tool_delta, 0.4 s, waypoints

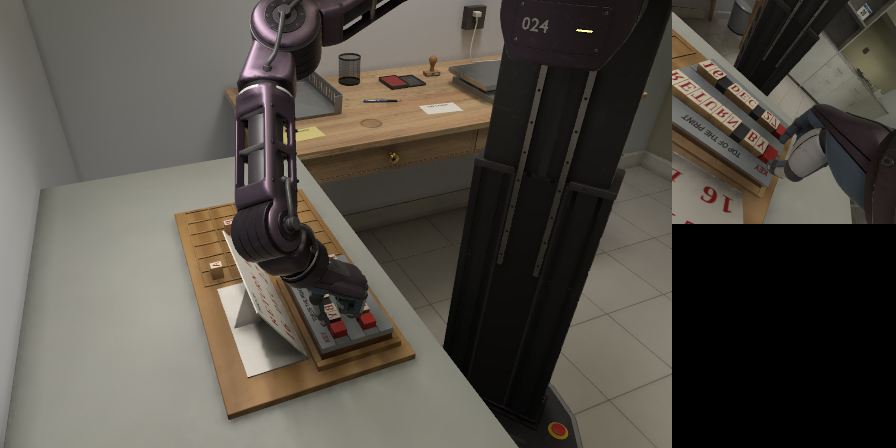R 6 511 526, -1 100 -1, 93 1 37, 16, tips 13 19 104, 13 58 105, 5 37 58, -9 35 51, -19 34 46. Base. Camera 591, 0 56 83, 100 0 0

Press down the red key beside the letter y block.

R499499490500500500499t500500500i499500500m500499504r500499505l501499504 B500500500
